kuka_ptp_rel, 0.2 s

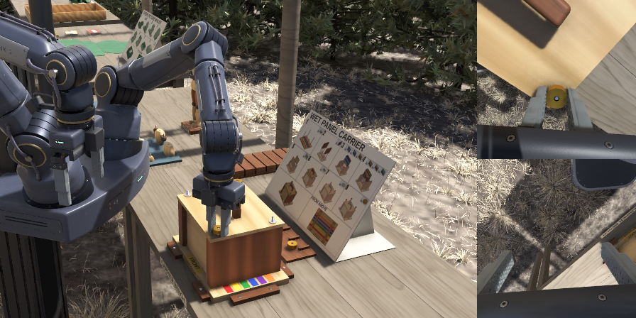R joints -15 -17 -28 115 -28 76 -7, 269 -372 1141, 0 0 -100, 0 100 0, 110. L joints -26 69 25 70 -44 65 -42, 466 -146 952, 0 0 -100, 96 -29 0, 24. Torso joints 592. Base. Camera 800 -1221 1629, -24 88 -41, 96 27 2

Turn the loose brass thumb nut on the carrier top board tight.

L: PTP_REL {A1 0.30, A2 -0.13, A3 0.12, A4 0.23, A5 -0.02, A6 -0.43, A7 -0.32}
L: GRIP(35.1)
